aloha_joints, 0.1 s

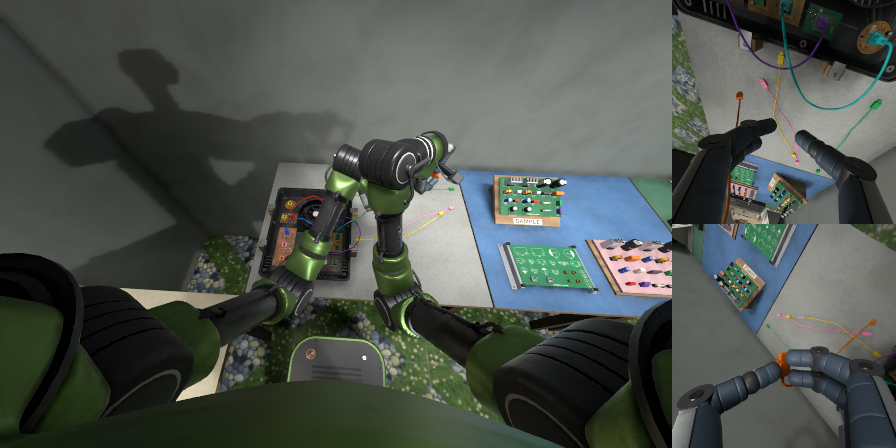R joints -27 23 134 -71 -98 -161, 514 -209 377, 34 -47 -82, -58 58 -57, 4, tips 0 -11 128, 12 10 130, -12 11 131. L joints -28 25 102 -7 -90 -135, 569 -79 186, -6 -37 -93, 97 18 -14, 28, tips 0 21 145, 12 -16 146, -12 -31 147. Torso joints 611. Base. Camera 102 4 802, 52 3 -85, 6 -100 0
[-0.487, 0.433, 1.780, -0.119, -1.572, -2.361, 0.22, 0.000, 0.021, 0.145, 0.012, -0.016, 0.146, -0.012, -0.031, 0.147, -0.464, 0.395, 2.331, -1.238, -1.711, -2.814, 0.03, 0.000, -0.011, 0.128, 0.012, 0.010, 0.130, -0.012, 0.011, 0.131, 0.611, 0.000, 0.000, 0.000]

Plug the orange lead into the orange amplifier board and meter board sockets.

[-0.554, 0.440, 1.617, -0.139, -1.437, -2.369, 0.22, 0.000, 0.021, 0.146, 0.012, -0.016, 0.146, -0.012, -0.031, 0.147, -0.465, 0.396, 2.332, -1.240, -1.712, -2.815, 0.00, 0.000, -0.008, 0.127, 0.012, 0.007, 0.128, -0.012, 0.004, 0.127, 0.611, 0.000, 0.000, -0.001]
